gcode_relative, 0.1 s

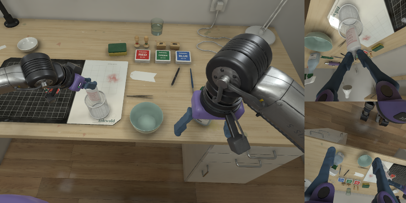R 358 -265 329, 0 0 -100, 0 100 0, 100. L 585 74 196, 49 -30 -82, 52 85 0, 11. Camera 158 -144 740, 55 0 -83, 3 -100 2

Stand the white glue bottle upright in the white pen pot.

T2 G91 G1 X0.1 Y0.7 Z-16.0 A0.0 B0.0 C0.0 S0.0
